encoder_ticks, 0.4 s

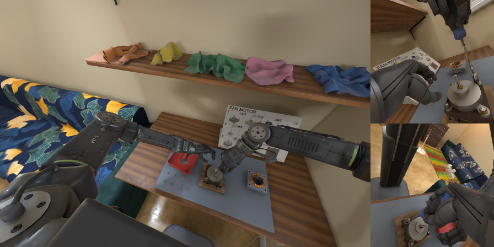R joints 89 36 -108 101 121 -62 -77, 403 -69 248, 0 -6 -100, -64 77 -4, 21, tips 12 21 104, 21 54 105, 5 56 105, -8 36 47, -18 35 43. L joints 70 37 -115 91 44 12 41, 479 13 151, -1 -52 -86, -53 73 -43, 26, tips 12 -20 104, 20 -59 106, 5 -58 105, -8 -34 55, -18 -33 50. Torso joints 838. Base. Camera 132 27 750, 66 23 -71, 33 -94 0
3056,2455,819,3203,3423,1347,1170,21,12,21,104,21,54,105,5,56,105,-8,36,47,-18,35,43,2841,2472,740,3082,2548,2180,2509,26,12,-20,104,20,-59,106,5,-58,105,-8,-34,55,-18,-33,50,838,0,0,2048

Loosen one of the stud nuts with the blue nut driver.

3146,2545,680,3385,3113,1686,1870,6,13,32,102,20,48,103,6,50,103,-9,35,47,-18,35,43,2832,2466,739,3068,2547,2188,2507,26,12,-20,104,20,-59,105,5,-59,105,-8,-34,56,-18,-33,49,845,0,0,2048
